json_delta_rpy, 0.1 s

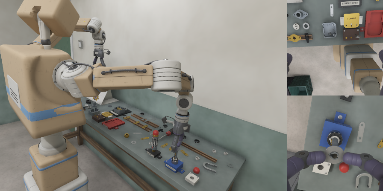R 369 -496 99, 0 0 -100, 97 25 0, 23, tips 0 -21 130, 0 18 130. L 400 204 327, 0 0 -100, 0 -100 0, 126, tips 0 75 146, 0 -74 147. Base. Camera -239 -834 569, 69 65 -32, 70 -71 7

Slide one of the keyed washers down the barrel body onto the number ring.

{"right": {"position": {"x": 0.0, "y": -0.3, "z": -7.6}, "grip": 0.06}}
